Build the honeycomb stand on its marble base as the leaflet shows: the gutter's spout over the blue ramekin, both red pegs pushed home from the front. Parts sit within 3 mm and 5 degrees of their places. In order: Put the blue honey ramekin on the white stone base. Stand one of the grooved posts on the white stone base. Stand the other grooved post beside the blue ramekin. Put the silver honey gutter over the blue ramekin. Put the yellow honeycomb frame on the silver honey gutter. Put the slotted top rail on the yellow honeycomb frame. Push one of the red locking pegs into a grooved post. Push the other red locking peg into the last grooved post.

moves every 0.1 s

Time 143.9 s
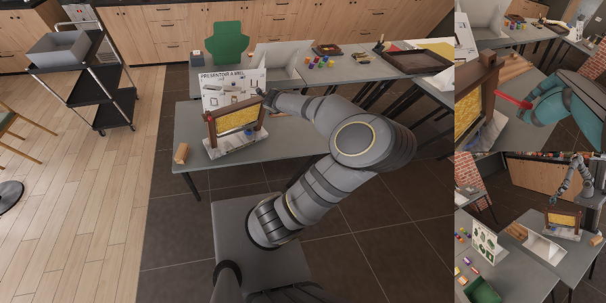C558 R552625390480591537589501547005t513527604i513552605m506537553e559553289

R516488527501503500500
R507494517
hold
hold
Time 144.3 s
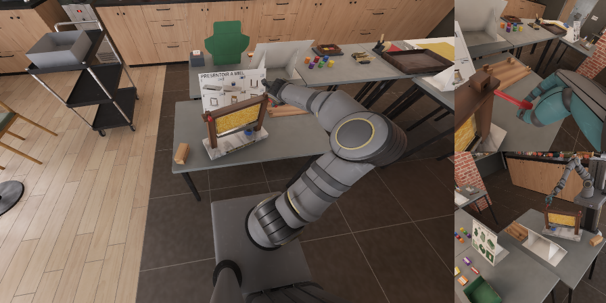C558 R556623397481591538590501544005t513527604i513552605m506537553e562557293

hold
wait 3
R499500500
hold
hold
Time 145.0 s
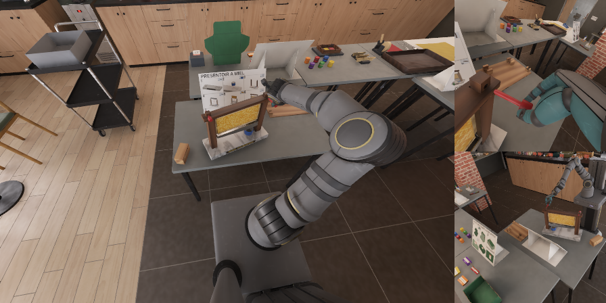C558 R556623397481590538590500544005t513527604i513552605m506537553e562557294

R499500500
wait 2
R499500501498502499500
R497500502498504498500
R496500505498505498500
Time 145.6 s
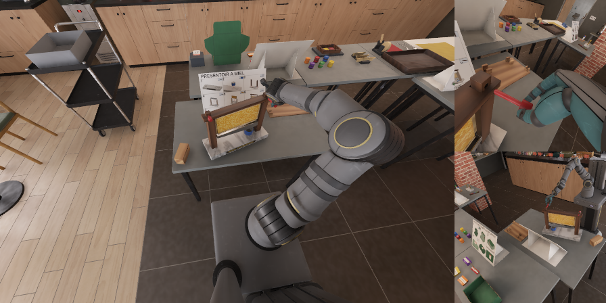C558 R555623397482591537590500543005t513527604i513552605m506537553e561557295

R495499508
R495499510
R495500511499501500500
R495500511
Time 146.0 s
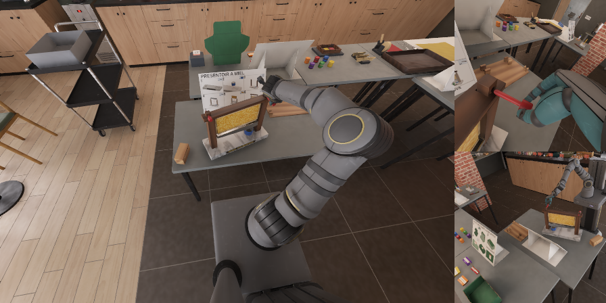C558 R554623400484592537592500540005t513527604i513552605m506537553e561558298

R496500510
R496500507
R498500504
hold
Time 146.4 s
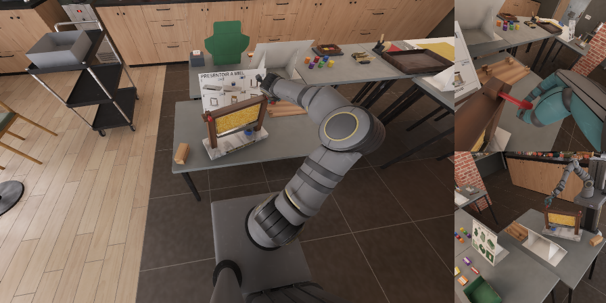C558 R552623402485592536592500540005t513527604i513552605m506537553e561560301

hold
hold
R497499507
R494499513
R492499518
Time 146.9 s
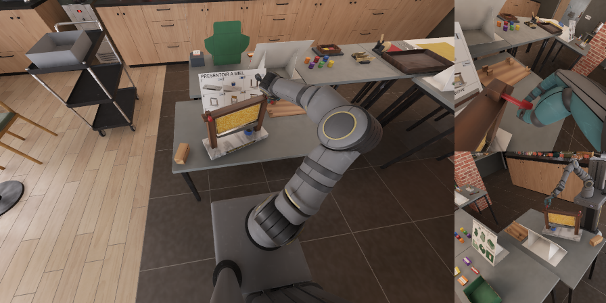C558 R551622404485592536592500540005t513527604i513552605m506537553e560561303

R492500518
R494500513
hold
Rt503513496i502489496m500501499
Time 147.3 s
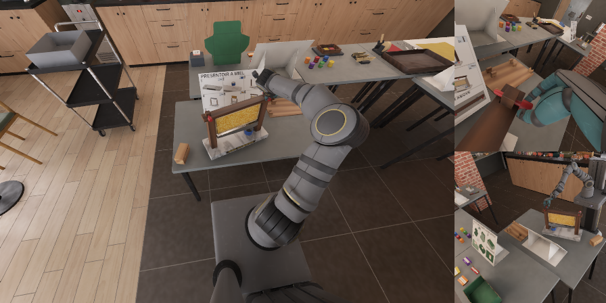C558 R549623409485592536592500540005t512527604i513552605m506537553e559563307

hold
hold
R500499500t501507498i500494498
R501499499t499500500i499500500m500499501
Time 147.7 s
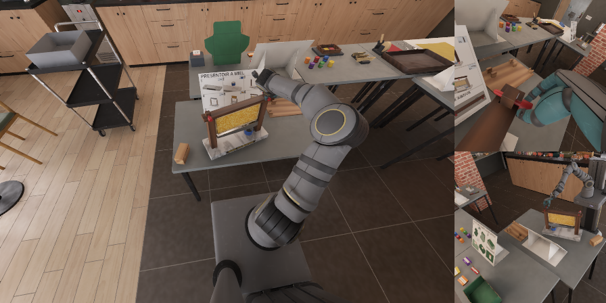C558 R549622409485592536592500540006t513527604i513552605m506538552e559564307

Rt499499500i500501500
Rt500498500i501501500
Rt500498500i500502500
Rt500497500i500503500
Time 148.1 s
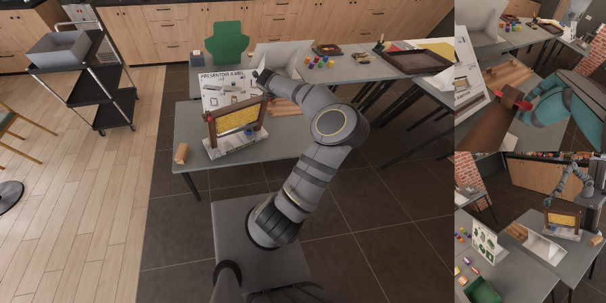C558 R549622409485592536592500540008t512524604i513554605m506537553e559563307

Rt500492500i499509500m500500503
R500498500t500487500i500513500m500500505
R502488496m500500507e503497494
R504476491e502492487
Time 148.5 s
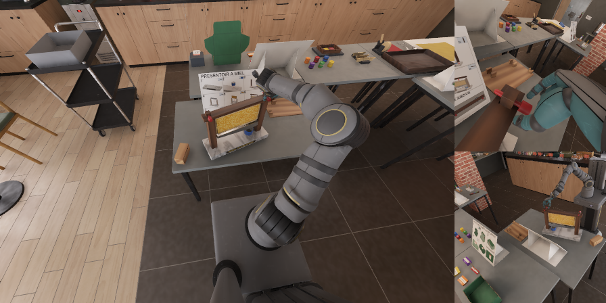C558 R549621408484592536592500540025t512514604i513565605m506537558e559563306

R508463484m499500504e501485477
R510455479e498481471
R510457478m500500502e497481471
R509465481m500500501
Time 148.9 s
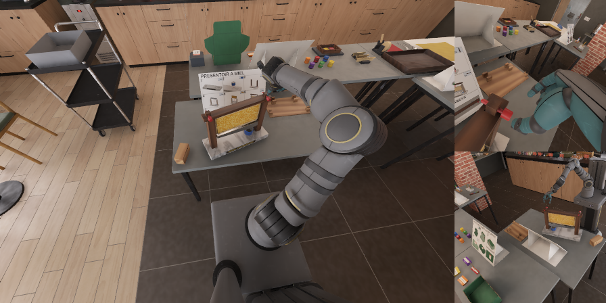C558 R552608403484592537592500540029t512511604i513568605m505537562e559558298

R506478488
hold
hold
hold
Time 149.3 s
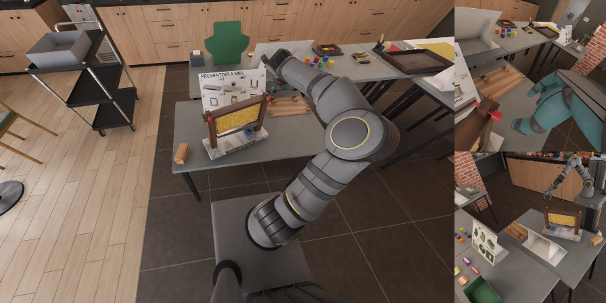C558 R554603399485592536592500540029t512511604i513568605m505537562e559555294

hold
hold
hold
hold
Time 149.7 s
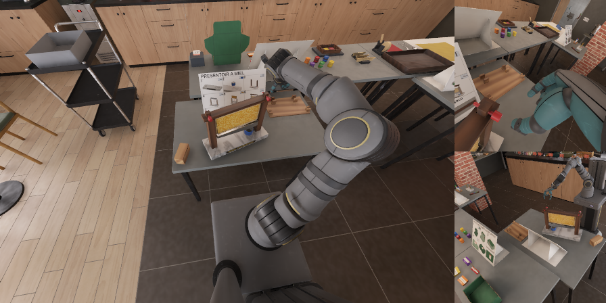C558 R554603399485592536592500540029t512511604i513568605m505537562e559555294

hold
hold
hold
hold
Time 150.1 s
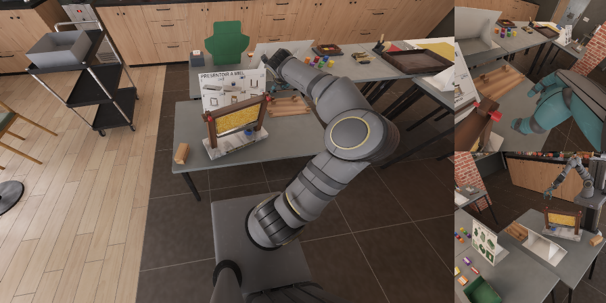C558 R554603399485592536592500540029t512511604i513568605m505537562e559555294

done
